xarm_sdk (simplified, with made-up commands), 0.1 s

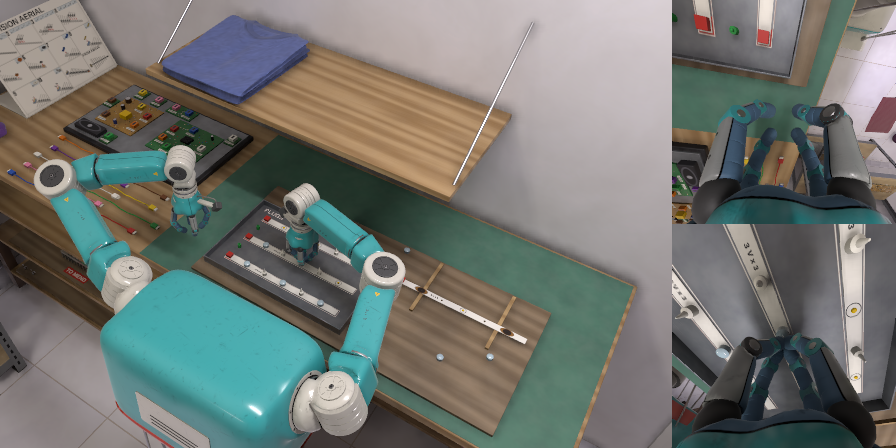R 458 70 867, 0 0 -100, 41 -91 0, 0, tips 0 -7 123, 7 0 123, 0 7 123, -7 0 123. L 336 337 946, -1 0 -100, -59 -81 1, 29, tips 0 21 123, 21 0 123, 0 -21 123, -21 0 123. Base. Camera -449 -547 2116, 61 35 -71, 52 -85 3
right.set_servo_cartesian([457.9, 70.3, 866.6, -180.0, 0.0, 24.3])
right.set_gripper_position(2)
right.move_thumb(0.0, -6.8, 122.5)
right.move_index(7.5, 0.0, 123.1)
right.move_middle(0.0, 6.9, 122.7)
right.move_ring(-7.5, 0.0, 123.1)
left.set_servo_cartesian([335.5, 337.0, 946.0, 179.7, 0.2, -35.9])
left.set_gripper_position(194)
left.move_thumb(0.0, 21.2, 122.9)
left.move_index(21.4, 0.0, 123.4)
left.move_middle(0.0, -20.9, 123.0)
left.move_ring(-20.9, 0.0, 123.2)
base.move(0.0, 0.0, 0.0)

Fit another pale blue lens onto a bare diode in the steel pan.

right.set_servo_cartesian([451.9, 34.0, 881.2, -179.9, 0.0, 24.2])
right.set_gripper_position(156)
right.move_thumb(0.0, -20.8, 122.5)
right.move_index(20.5, 0.0, 123.1)
right.move_middle(0.0, 20.9, 122.7)
right.move_ring(-20.4, 0.0, 123.1)
left.set_servo_cartesian([335.1, 336.6, 946.6, 179.8, 0.2, -35.9])
left.set_gripper_position(198)
left.move_thumb(0.0, 21.3, 122.9)
left.move_index(21.6, 0.0, 123.6)
left.move_middle(0.0, -21.7, 123.0)
left.move_ring(-21.0, 0.0, 123.2)
base.move(0.1, 0.0, 0.0)
